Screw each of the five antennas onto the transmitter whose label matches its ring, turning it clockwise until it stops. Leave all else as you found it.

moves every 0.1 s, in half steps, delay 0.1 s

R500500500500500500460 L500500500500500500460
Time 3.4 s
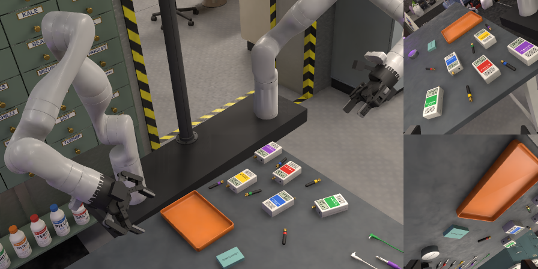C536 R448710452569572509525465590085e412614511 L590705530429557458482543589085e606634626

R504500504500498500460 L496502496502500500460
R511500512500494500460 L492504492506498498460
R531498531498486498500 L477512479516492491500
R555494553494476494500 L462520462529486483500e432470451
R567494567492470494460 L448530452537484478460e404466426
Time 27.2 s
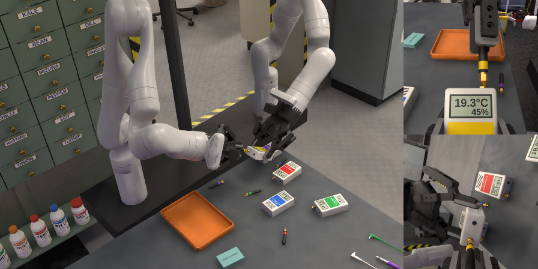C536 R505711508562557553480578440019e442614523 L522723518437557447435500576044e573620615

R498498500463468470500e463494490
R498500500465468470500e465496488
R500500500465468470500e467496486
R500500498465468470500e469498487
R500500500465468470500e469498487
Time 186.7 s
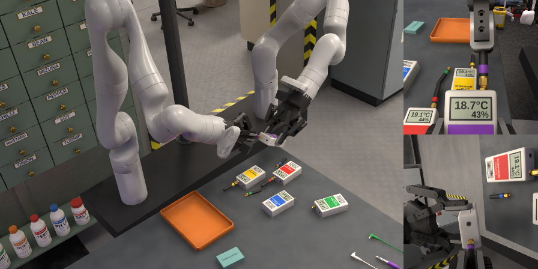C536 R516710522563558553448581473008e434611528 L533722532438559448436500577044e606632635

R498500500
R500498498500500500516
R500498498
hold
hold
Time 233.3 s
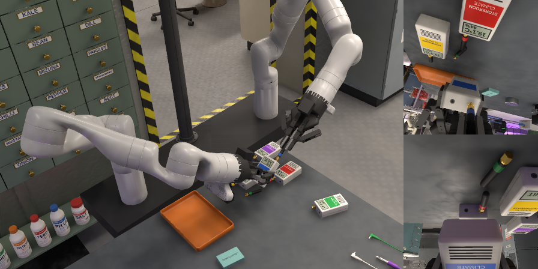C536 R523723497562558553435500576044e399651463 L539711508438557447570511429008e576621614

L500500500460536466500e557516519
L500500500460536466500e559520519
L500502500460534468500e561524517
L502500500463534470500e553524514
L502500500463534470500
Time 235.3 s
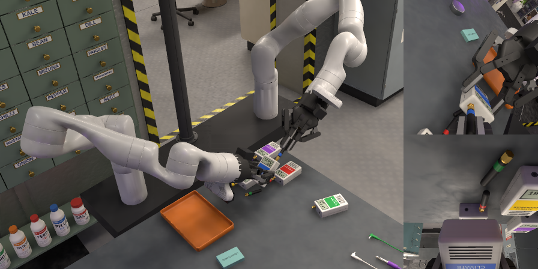C536 R523722497562558553436500576044e399651463 L540711508438558447422446532008e612641622

L500500500454542462500
L500500500452544462500
L502500500452544462500
L500500500452544460500
L500500500452544460500
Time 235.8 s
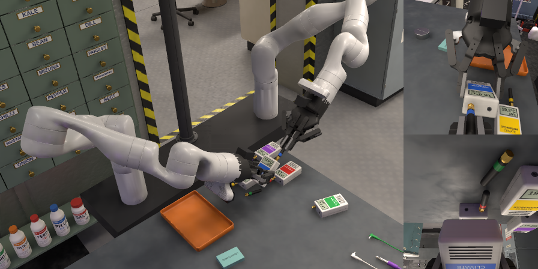C536 R523722497562558553435500576044e399651463 L540711508438558447435501576008e619649621

L500500500452542462500
L500500500454542462500
L500500500454542460500
L500500500454542462500
L500500500456542464500
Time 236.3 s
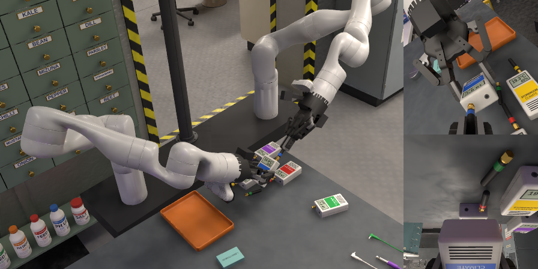C536 R523722497562558553435500576044e399651463 L540711508438557446481555581008e625658620

L500500500456540464500
L500500500456540464500
L500500500458538464500
L500500500458538466500
L500500500460536468500
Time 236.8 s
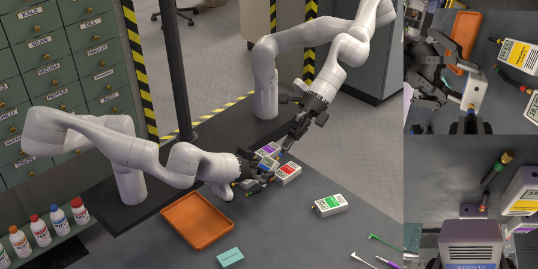C536 R523723497562558553435500576044e399651463 L540711508438557447532581550008e630668618

L500500500465532470500
L500500500473524477500
L500500500488512491500
hold
L500498500500500500500
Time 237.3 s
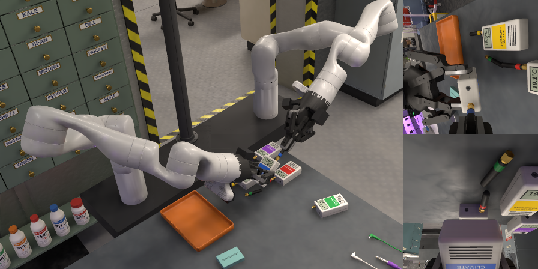C536 R523723497562558553436500576044e399651463 L540711507438557447552581526008e632673616

hold
hold
L500500500500500500511
hold
hold
hold
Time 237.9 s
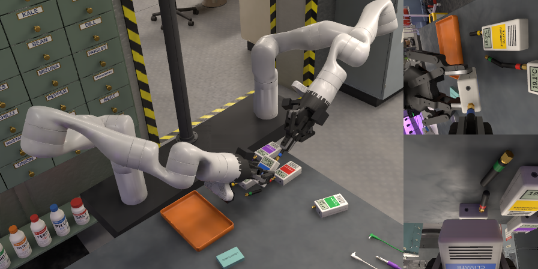C536 R523723497562558553435500576044e399651463 L540711507438558447553581526017e632673616

hold
hold
L500500500500498502500
L500500500513488511500
L500500500527476521500
L500498500533468530500
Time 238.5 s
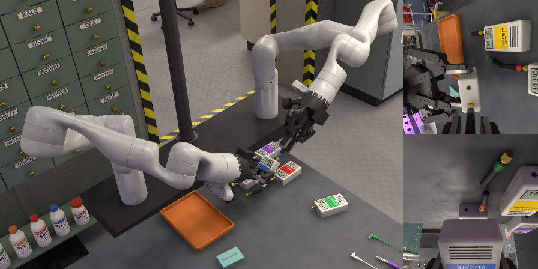C536 R523723497562558553435500576044e399651463 L540711507438557447546582535019e631670617

L500500500540464534500
L502502502542462536500
L498498500542462536500
L502502500542462536500
L500498500542462536500
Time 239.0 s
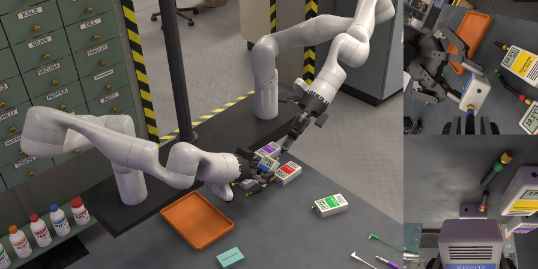C536 R523723497562558553435500576044e399651463 L540711508438557447505571571019e628663619

L502500502544460538500
L500498500544458538500
L502502500546458538500
L498500500546460538500
L500500500544458538500
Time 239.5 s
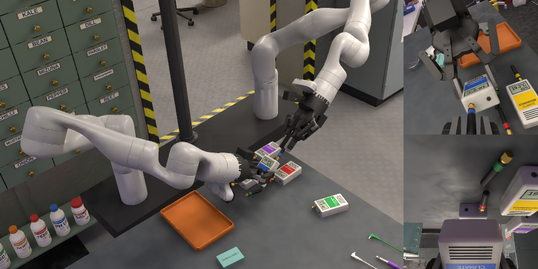C536 R523723497562558553435500576044e399651463 L540711508438557447454528584019e622653621

L500500500544458538500
L500502500546458540500
L500500500548456542500
L498498500548456540500
L500500500546458538500
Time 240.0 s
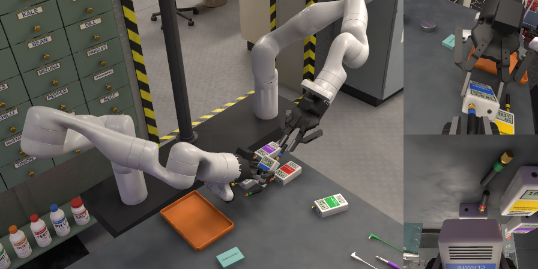C536 R523723497562558553435500576044e399651463 L540711508438557447422464552019e614643622

L500500500544460538500
L502500500544458538500
L498500500544460538500
L498500500544460538500
L502500500544460538500
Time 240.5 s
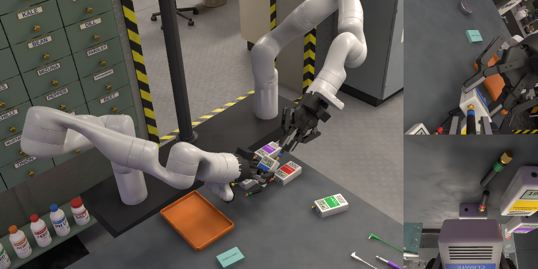C536 R523723497562558553435500576044e399651463 L539711507438557447431427503019e608638622

L498498502544462536500e478482499
L500500500542462534500e476482497
L500500500542462536500
L500502500542462536500
L500500500542462534500
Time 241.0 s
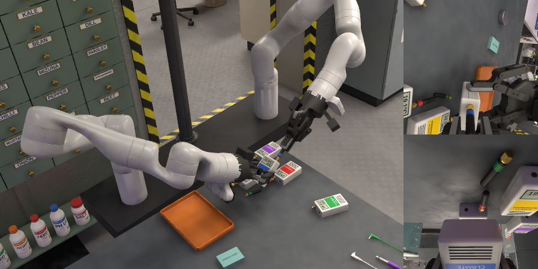C536 R523723497562558553435500576044e399651463 L540711508437557447475420445019e600632621

L500500500540464532500
L500500500538464532500
L500500500538466532500
L500498500538466532500
L502500500538466532500e468484492
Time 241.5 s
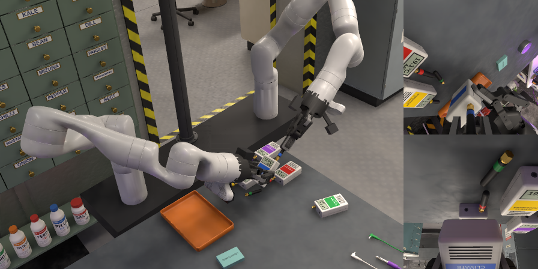C536 R523723497562558553435500576044e399651463 L540710507438557446522447418019e593627620

L500502500537466530500e453480486
L498500500538466532500e445478483
L498500500538466532500e441480483
L502500500540466532500e443484481
L500500500540466532500e447486480
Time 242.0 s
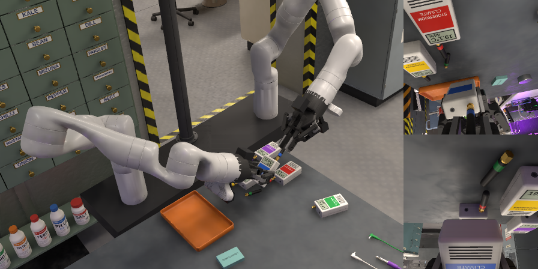C536 R523723497562558553435500576044e399651463 L540711508438557446557486419019e581623616

L500500498538466532500e449490482
L498500500538466532500e451492480
L500500500537466530500e453494482
L500500500535468530500e457496482
L500502500535468530500e459498480
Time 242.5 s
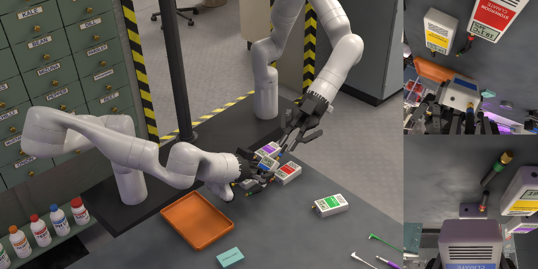C536 R523723497562558553435500576044e399651463 L540710508438557446577534446019e567620611

L500502500535468528500e461500482
L498500500535468528500e461500482
L500502500535468530500e463504480
L500500500533470528500e463504480
L498502500533470528500e463506478
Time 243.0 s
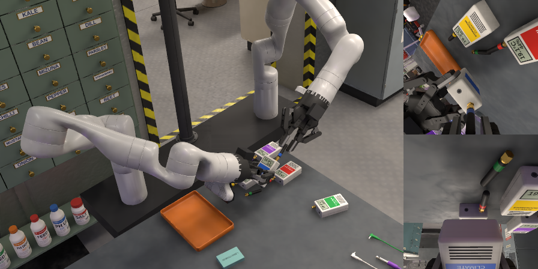C536 R523723497562558553435500576044e399651463 L540710508438557446571570493019e554620605

L498500498533470528500e463508478
L502502498533470528500e473508481
L500500498531470529500
L500500500523478519500
L500500500508492508500
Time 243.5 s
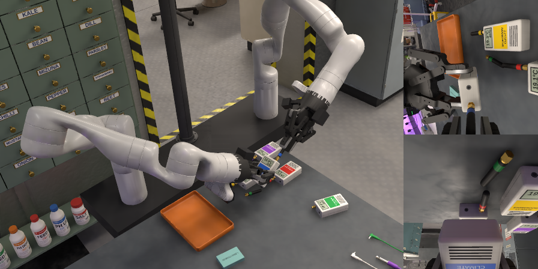C536 R523723497562558553435500576044e399651463 L540711507438557447546582534019e548621602

L500500500
L502502500500500500481
hold
hold
hold
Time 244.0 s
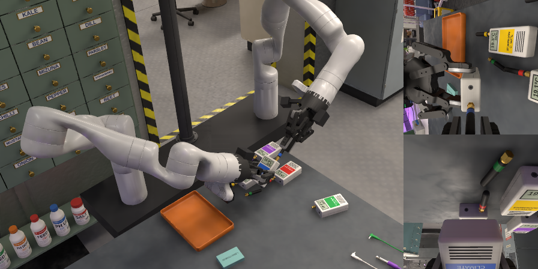C536 R523723497562558553435500576044e399651463 L540711507438557447544582537014e549621601

hold
hold
hold
L500500500492508492500
L500500500479520483500
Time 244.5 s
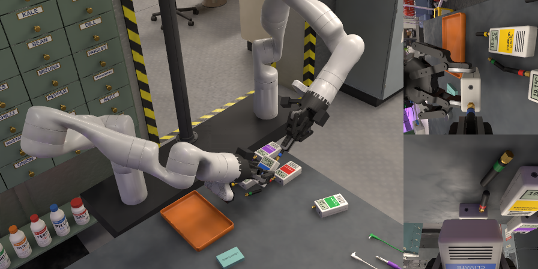C536 R523723497562558553435500576044e399651463 L540711507438557447547582533008e549621602

L500500500471526475500
L500500500467530472500e523494515
L500500502467530472500e537492522
L500500502467530472500e539494522
L500500500467532470500e537496520
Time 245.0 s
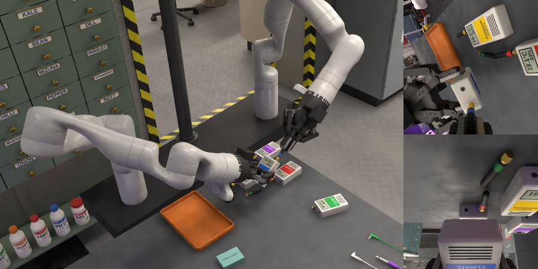C536 R523723497562558553435500576044e399651463 L540711507438557446571570492008e555620605

L500500500465532470500e539498518
L500500500465532472500e539498518
L502500502467530472500e539500520
L500500500465532470500e541500518
L500502500465532470500e543504518
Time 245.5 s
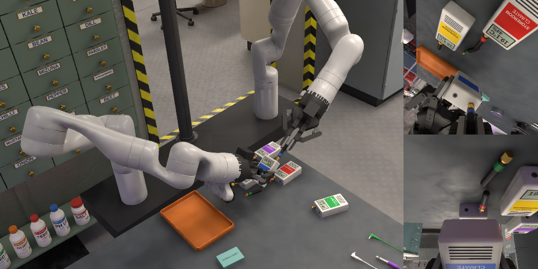C536 R523723497562558553435500576044e399651463 L539710507438557447578537449008e566620611

L502502500465532470500e545506518
L502500502463534470500e547506518
L502500500462534468500e549510518
L502500500462534468500e553512520
L500502500460534468500e557516519
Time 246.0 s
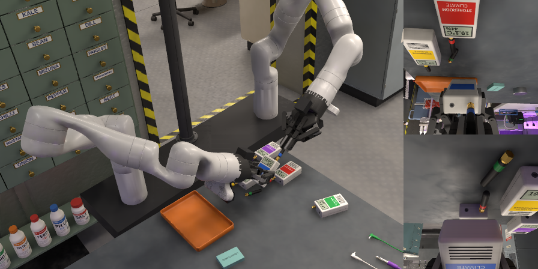C536 R523723497562558553435500576044e399651463 L539710507438558447560491420008e579622616

L502502500460534468500e559520519
L502500500462534468500e561524517
L502500500462536468500e557526513
L502500500461534470500e543522510
L502500500461534470500e532516506
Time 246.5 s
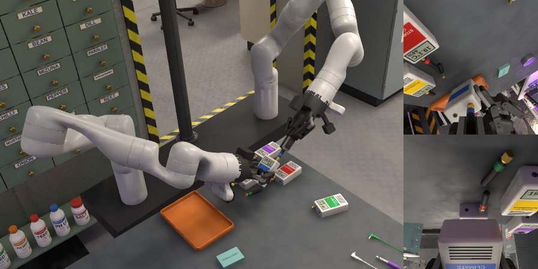C536 R523723497562558553436500577044e399651463 L539711508438557447521447418008e594628620

L502500500462534468500e526514505
L502500500462534468500
L502500500460534468500
L502500500460536468500
L502500500458536466500
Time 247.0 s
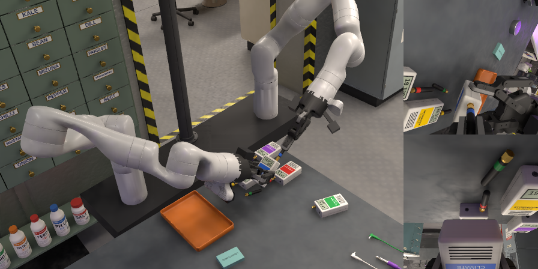C536 R523722497563558553436500577044e399651463 L539711508438558447474421445008e600632621

L502500498458538466500
L502500500458538464500
L502500500456538464500
L502500500454540464500
L502500498456540464500
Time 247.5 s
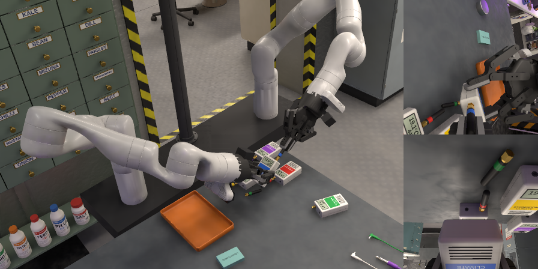C536 R523722497563558553436500577044e399651463 L540711508438557447434425497008e608637622

L500500500456540464500
L500498500454542462500
L502500500452542462500
L500500500452542462500
L502500500452542460500
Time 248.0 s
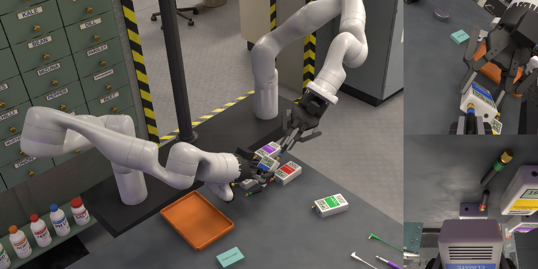C536 R523722497563557553436500576044e399651463 L540711508438557446422465552008e615644622

L500498500452544460500
L500498500454544460500
L500498498454542462500
L500500500454542462500
L500500500454542462500
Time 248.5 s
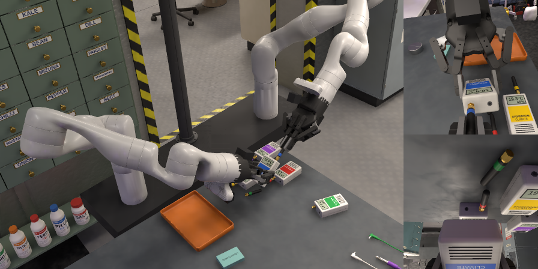C536 R523722497563557553436500576044e398652463 L540711507438558447446518582008e620651621

L500500500454542464500
L500498500456540464500
L500498500456540464500
L500498500456540464500
L500500500456540466500
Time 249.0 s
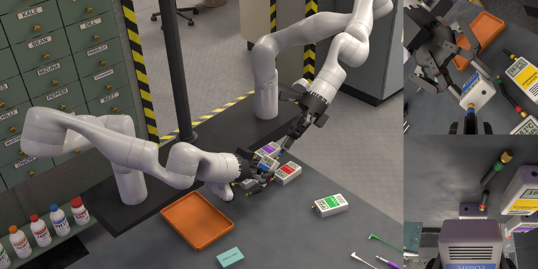C536 R523722497563557553435500576044e399651463 L540711507438557446500568573008e627662619

L500500500458538466500
L500500500460536466500
L500498502460536466500
L500498502462534468500e514538489
L500500500467532472500e512536489
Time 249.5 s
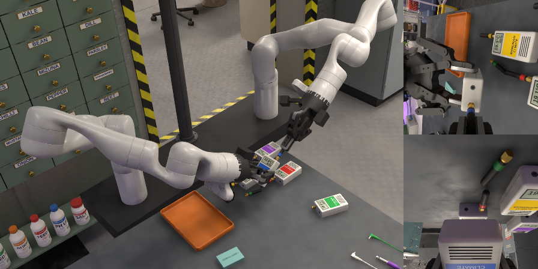C536 R523722498562558553435500576044e399651463 L540711507438557446545582535008e631672616

L500500500479520481500e508522494
L500498502e504508500
L500498504498502500500e502500504
L502498502e502500504
L502498502500500500500e500500502
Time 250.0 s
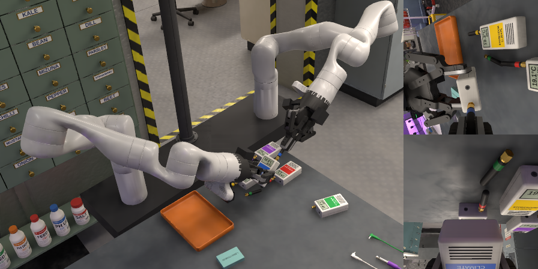C536 R523722498562558553435500576044e399651463 L540711508438557447555581522008e632675616

hold
hold
L502498502500500500516
hold
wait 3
L500500500
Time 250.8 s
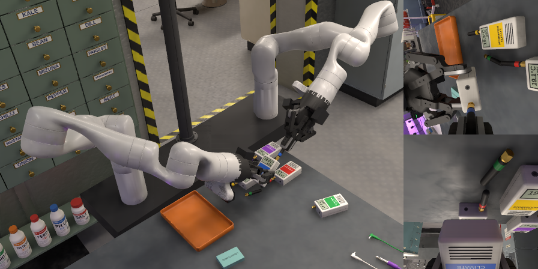C536 R523723497562558553436500576044e399651463 L540710508438557446555580522018e632674616

hold
R500500500 L502498502
R498502498 L508494508
R494506494 L517486515502498502500
R492508490498500502500 L521478521504496504500
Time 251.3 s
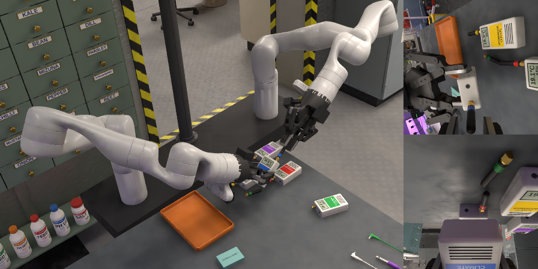C536 R522723497562558553435500576044e398652463 L541709509438557446555581523024e633674618

R497512488494502508500 L519482517510490510500
R507514484489504519500 L510490508521482519500
R519518477481506529500 L506496504531472527500
R527522469472508537500 L504498502538466532500
R528524467468510542500 L502498502540464534500
